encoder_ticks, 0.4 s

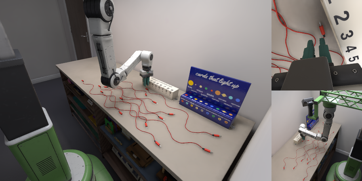R joints -21 -1 6 111 0 -110 -59, 687 30 65, 0 0 -100, 96 -28 0, 15. Torso joints 585. Base. Camera -29 -679 576, 57 66 -50, 76 -65 0
1811,2034,2113,3308,2051,801,1380,15,585,0,0,2048

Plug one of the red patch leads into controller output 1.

1815,2055,2116,3247,2049,841,1326,15,585,0,0,2048
